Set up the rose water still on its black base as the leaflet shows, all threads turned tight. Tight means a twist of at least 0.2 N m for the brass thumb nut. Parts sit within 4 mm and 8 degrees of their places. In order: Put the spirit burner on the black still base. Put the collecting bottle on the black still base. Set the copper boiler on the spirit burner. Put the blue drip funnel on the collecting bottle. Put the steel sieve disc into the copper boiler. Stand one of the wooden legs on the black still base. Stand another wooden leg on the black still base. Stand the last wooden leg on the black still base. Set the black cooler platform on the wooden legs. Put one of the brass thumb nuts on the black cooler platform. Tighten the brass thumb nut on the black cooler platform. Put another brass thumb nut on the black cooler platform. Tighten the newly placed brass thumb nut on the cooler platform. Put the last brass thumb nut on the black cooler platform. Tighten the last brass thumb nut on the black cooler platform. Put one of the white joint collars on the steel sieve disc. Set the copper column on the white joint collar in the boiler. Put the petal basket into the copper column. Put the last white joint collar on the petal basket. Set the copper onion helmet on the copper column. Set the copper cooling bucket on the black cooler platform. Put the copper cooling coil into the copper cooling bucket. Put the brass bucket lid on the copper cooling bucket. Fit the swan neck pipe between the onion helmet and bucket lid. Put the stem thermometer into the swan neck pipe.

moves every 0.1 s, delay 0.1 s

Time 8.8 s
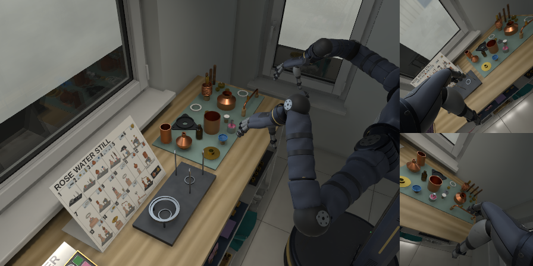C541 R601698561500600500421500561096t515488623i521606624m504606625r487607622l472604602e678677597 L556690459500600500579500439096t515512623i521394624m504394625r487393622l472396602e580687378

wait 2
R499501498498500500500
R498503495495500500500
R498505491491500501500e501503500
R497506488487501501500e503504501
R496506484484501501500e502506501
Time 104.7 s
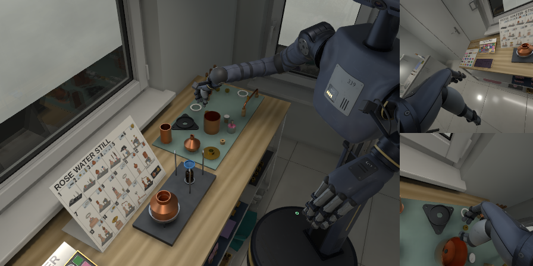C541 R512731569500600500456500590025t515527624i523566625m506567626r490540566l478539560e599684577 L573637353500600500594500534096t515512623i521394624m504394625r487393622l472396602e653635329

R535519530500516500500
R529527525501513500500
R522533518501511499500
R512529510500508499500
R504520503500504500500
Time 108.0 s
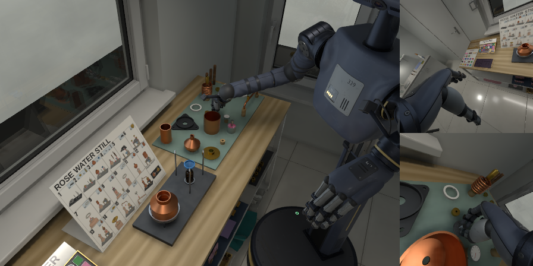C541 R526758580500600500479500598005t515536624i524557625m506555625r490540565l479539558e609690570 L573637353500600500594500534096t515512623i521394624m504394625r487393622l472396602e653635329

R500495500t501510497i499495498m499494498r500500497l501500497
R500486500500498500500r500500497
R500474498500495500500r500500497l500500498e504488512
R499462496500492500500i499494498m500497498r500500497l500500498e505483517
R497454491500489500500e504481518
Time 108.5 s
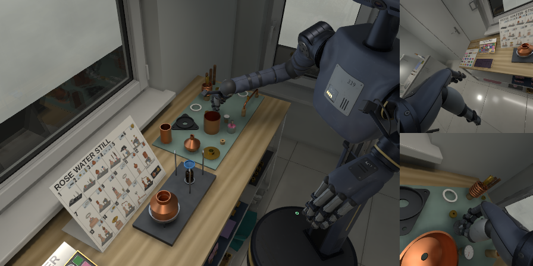C541 R526747580500600500472500596003t515537624i524558625m506553625r491540560l479539554e611686575 L573637353500600500594500534096t515512623i521394624m504394625r487393622l472396602e653635329

R495452484499487500500t500511496i498493498r500501497l500501498e500482517
R493455475499486500500t500512496m500496499e494485513
R491461467500486500500t501513495i498491497m500495498l500501498e488490509
R488469460500485500500r499501499l500501499
R486478455500483499500l500501499
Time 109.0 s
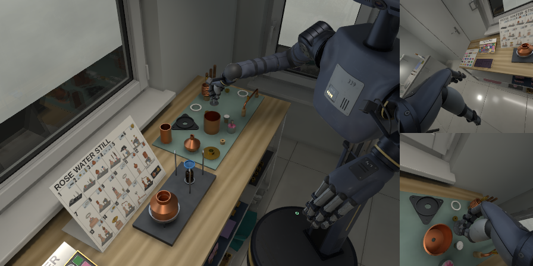C541 R522724564499600500448500585003t515538624i524558625m506553625r490541557l479541552e607679581 L573637353500600500594500534096t515512623i521394624m504394625r487393622l472396602e653635329

R485484452500483499500t501512496r499501499l500501499
R485489450500483500500
R485491450499483500500e469504492
R484492450499482500500r500502499
R484492449499482500500
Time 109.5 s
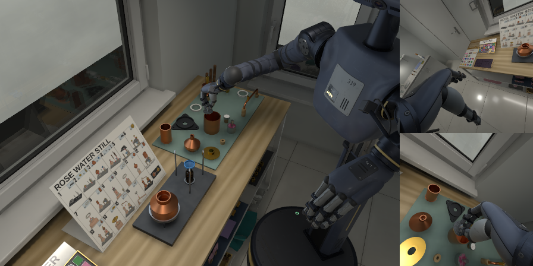C541 R513717537500600501423500564003t515538624i524557625m506553625r490542556l478542551e590681577 L573637353500600500594500534096t515512623i521394624m504394625r487393622l472396602e653635329

R484493449499482500500
R483493450499482500500
R482493450499482500500
R482494450499482500500
R482494450499483500500
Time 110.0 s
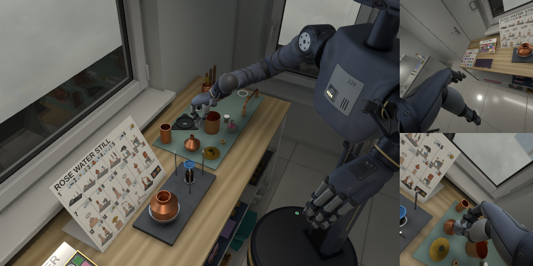C541 R504714509500600501406500534003t515538624i524557625m506553625r490543555l478542551e573687564 L573637353500600500594500534096t515512623i521394624m504394625r487393622l472396602e653635329

R482495450499483500500
R482496450499483501500
R482498450499484501500
R481500450499484500500e476500468
R481502450499485500500e477498468
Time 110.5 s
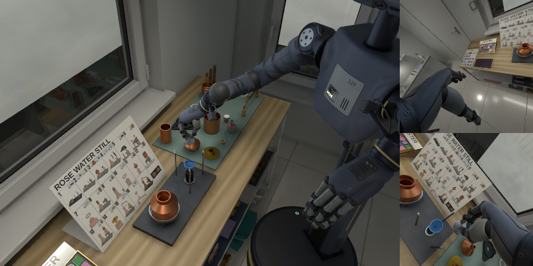C541 R493712481500600500400500502003t515538624i524557625m506553625r490543555l478542551e559689546 L573637353500600500594500534096t515512623i521394624m504394625r487393622l472396602e653635329

R481504451499486500500
R481506451500487500500
R481508451500487501500
R482510451499488501500
R482511451499489500500
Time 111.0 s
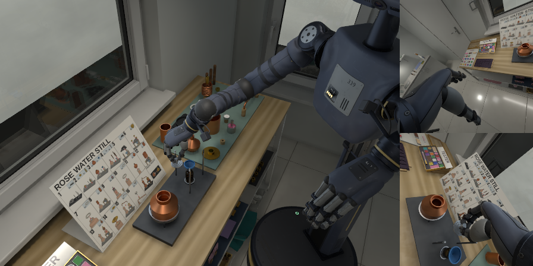C541 R483715454500600501403501477003t515538624i524557625m506553625r490543555l478542551e549687526 L573637353500600500594500534096t515512623i521394624m504394625r487393622l472396602e653635329

R482511453499490500500i497490496m500496498
R482511455499492501500
R485510463499494501500
R490507474499496500500
R495505486499498500500
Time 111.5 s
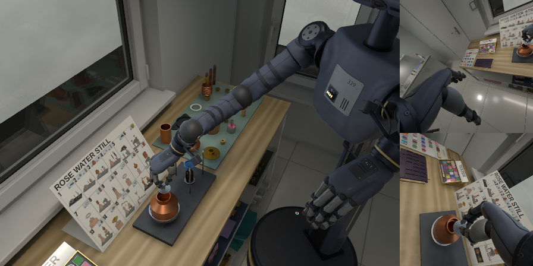C541 R474720432501600501407501463003t515537624i523557625m506553625r490543555l478542551e543681506 L573637352500600500594500534096t515512623i521394624m504394625r487393622l472396602e653635329

hold
Rt501510497i499491497m500497499
Rt500508497i499492497m500498499
hold
R500501500
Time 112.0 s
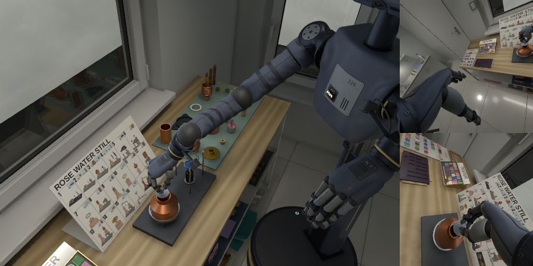C541 R474721431500600500407500463003t515537624i524557625m506553625r490543555l478542551e543681505 L573637353500600500594500534096t515512623i521394624m504394625r487393622l472396602e653635329

R500503501
R500505502
R500505502
R501505502
R501505501
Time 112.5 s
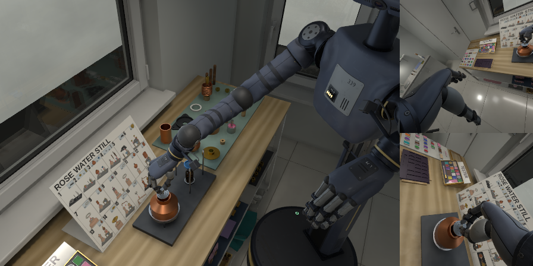C541 R474723431500600500407500463003t515537624i524557625m506553625r490543555l478542551e544682506 L573637353500600500594500534096t515512623i521394624m504394625r487393622l472396602e653635329

R501505501
R501505500
R500505500
R500504500
hold
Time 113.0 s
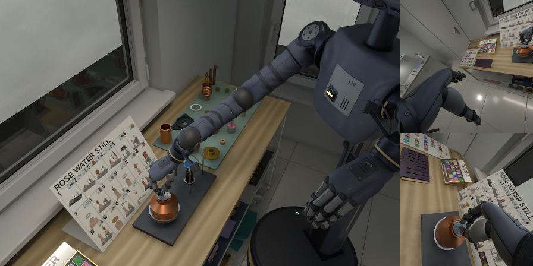C541 R474726432500600500407500463003t515537624i524557625m506553625r490543555l478542551e545683506 L573637353500600500594500534096t515512623i521394624m504394625r487393622l472396602e653635329

R501502500
R500503500
R500505500
R500505500t502509498
R500505500
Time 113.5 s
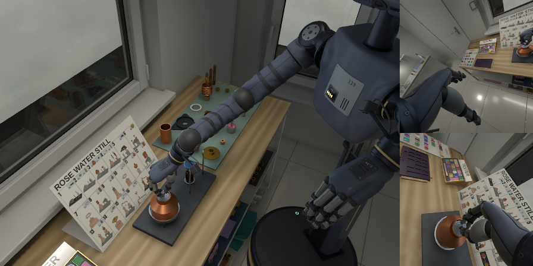C541 R474728432500600500407500463003t515537624i524557625m506553625r490543555l478542551e545683505 L573637353500600500594500534096t515512623i521394624m504394625r487393622l472396602e653635329

R500505500
R500505501
R500503501
R500501500
hold
hold
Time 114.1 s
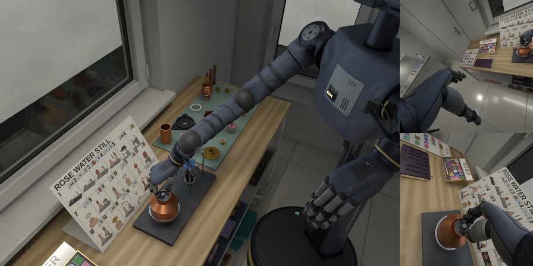C541 R474730432500600500407500463004t515536625i524557625m506553625r490543555l478542551e546684505 L573637353500600500594500534096t515512623i521394624m504394625r487393622l472396602e653635329

Rt501505499i499497499m500499500
Rt500501500i500500501m500500501
Rt500499500i500502500m500502500
Rt500497500i500502500m500503500
Rt500496499i500503499m500504499
Rt500495500i500506500m500509500r500499502l500499501
Ri500504500r500496504l501498505
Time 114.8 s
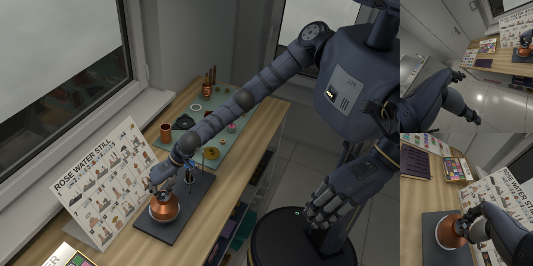C541 R474730431500600500407500463013t515532624i524562625m506559625r490543556l478541551e546684505 L573637353500600500594500534096t515512623i521394624m504394625r487393622l472396602e653635329

Rt500498500r500499505l500499504
Rr500499503l501498504
Rm501502501r500501504l501499504
Rt500498500m501502501l501500504
Rt500499500m501503501r500501503
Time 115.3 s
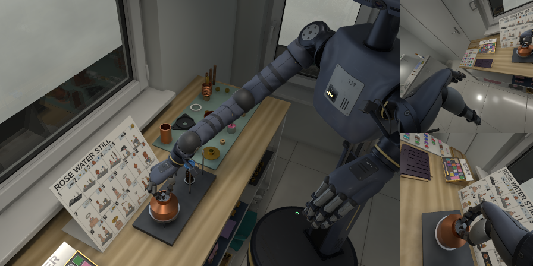C541 R474730431500600500407500463018t515530624i524564625m506563625r490541563l479539558e546684505 L573637353500600500594500534096t515512623i521394624m504394625r487393622l472396602e653635329

R500496501r500500502
R500488501m500503501l500500501
R501477506500501500500m499500500r500499501e494495508
R503468515500503500500e493495517
R505466527500504500500m500499500r500499501
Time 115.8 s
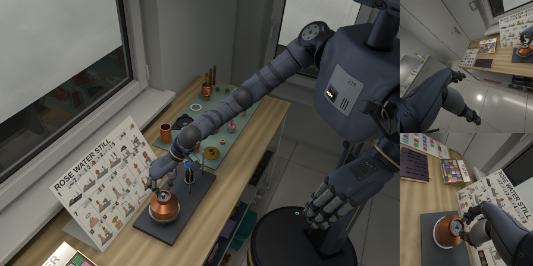C541 R475721435500600500406500465019t515530624i524564625m506565625r490541565l479539560e544682509 L573637352500600501594500534096t515512623i521394624m504394625r487393622l472396602e653635329

R507469538501505500500m500499500
R508474545500507499500
R509479548500507499500
R509482549501508499500
R509484550501508499500
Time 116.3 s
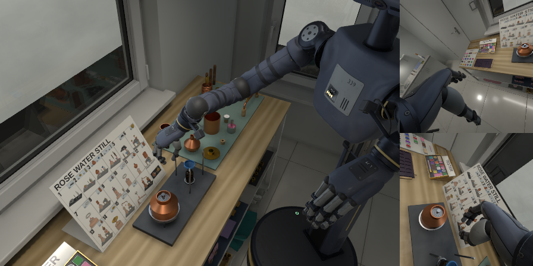C541 R479707458500600500403500477019t515530624i524564625m506564625r490540566l479539560e546684528 L573637353500600500594500534096t515512623i521394624m504394625r487393622l472396602e653635329

R509486551500509499500
R510487551500510500500
R510488551500510500500
R510489552500511499500e512493537
R509490552501511499500
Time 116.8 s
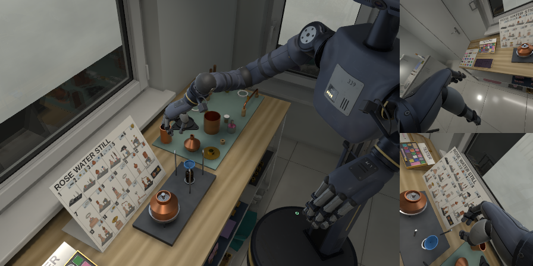C541 R485700486500600500400500495019t515530624i524564625m506564625r490540566l479539560e553682549 L573637353500600500594500534096t515512623i521394624m504394625r487393622l472396602e653635329

R509491551501512499500
R510492551500512499500
R511493551500512500500
R511494552501513500500
R511495552500513500500
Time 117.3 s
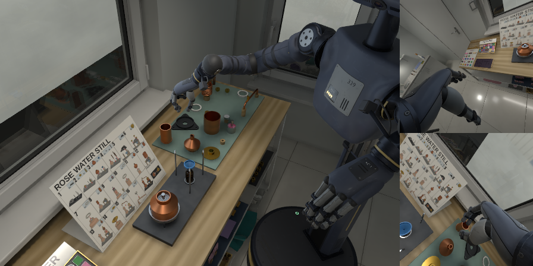C541 R491696515500600500402500518019t515530624i524564625m506564625r490540566l479539560e563677568 L573637353500600500594500534096t515512623i521394624m504394625r487393622l472396602e653635329

R510496552500513500500
R511497551501513499500
R511499551501514499500
R511500551500514500500
R511502551500514500500
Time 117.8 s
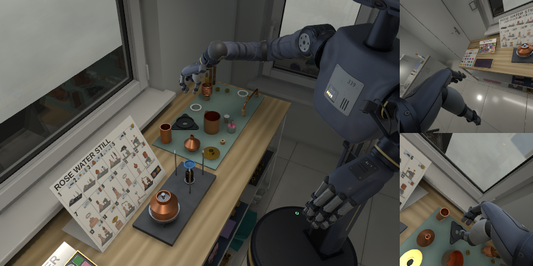C541 R497694543500600499410500543019t515530624i524564625m506564625r490540566l479539560e579671582 L573637353500600501594500534096t515512623i521394624m504394625r487393622l472396602e653635329

R511504551501514500500
R510507551501514500500
R510509551501513499500
R510511551501513499500
R510512551500513500500e521505500
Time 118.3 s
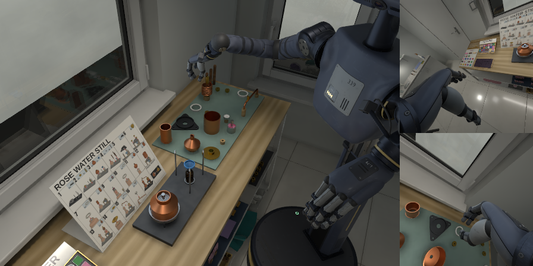C541 R503698571500600500423500564019t515530624i524564625m506564625r490540566l479539560e594673585 L573637353500600500594500534096t515512623i521394624m504394625r487393622l472396602e653635329

R510514550500513500500e519504500
R510515550501513500500e516505498
R510517549501513500500e513505497
R509519548501512500500e510504498
R509520547501511500500e508503498
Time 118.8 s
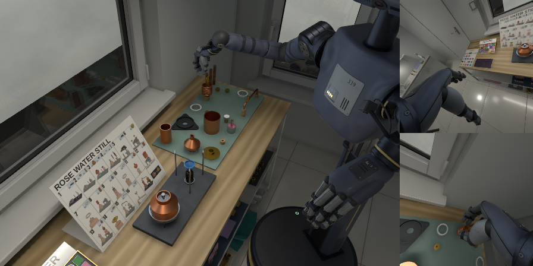C541 R508707599500600500441500581019t515530624i524564625m506564625r490540566l479539560e602675584 L573637353500600500594500534096t515512623i521394624m504394625r487393622l472396602e653635329

R509520547501511500500e505502499
R509521548500510500500
R509522547500509500500
R509521545501508500500
R508521542501507500500
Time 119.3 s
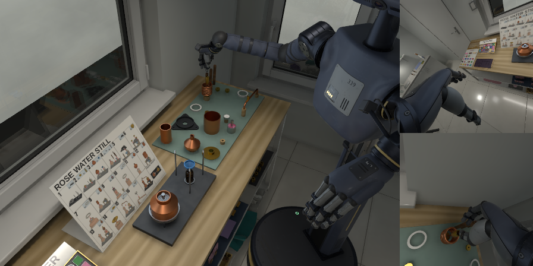C541 R513718625501600499457501590019t515530624i524564625m506564625r490540566l479539560e602676583 L573637353500600500594500534096t515512623i521394624m504394625r487393622l472396602e653635329

R506518534501506501500
R504514523501504501500
R502509512501502500500
hold
R499500500
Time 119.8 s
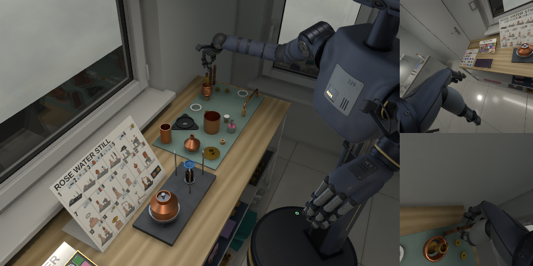C541 R515725636500600500463500593019t515530624i524564625m506564625r490540566l479539560e600676583 L573637353500600500594500534096t515512623i521394624m504394625r487393622l472396602e653635329

hold
R500500500
hold
R500501500t500496500i499504500m500504500
R500507499
R500514499i500503500
R501519500e499503498
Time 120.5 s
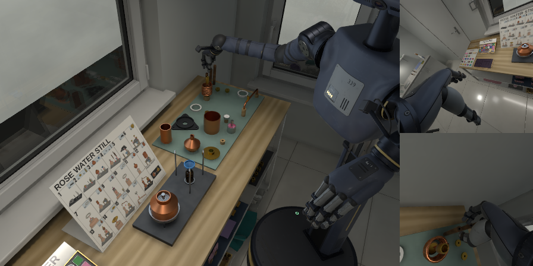C541 R515728636500600500463500593026t515526624i523567625m506568625r490540566l479539560e600677582 L573637353500600500594500534096t515512623i521394624m504394625r487393622l472396602e653635329

R500521500
R500517500
R500511500
R500505500
hold
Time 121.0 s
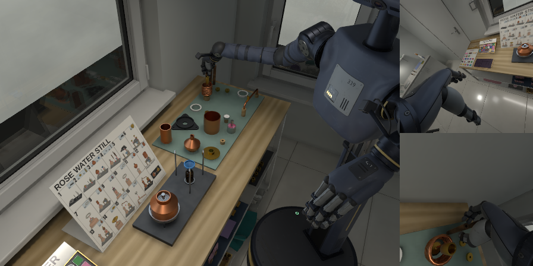C541 R515736636500600500463500593027t515526624i524568625m506568625r490540566l479539560e599679581 L573637353500600500594500534096t515512623i521394624m504394625r487393622l472396602e653635329

hold
Rt500504500i500496500m500496500
Rt500505500i500495500m500495500
Ri500495500m500495500
Rt500504500i500495500m500495500
Rt500503500i500495500m500495500
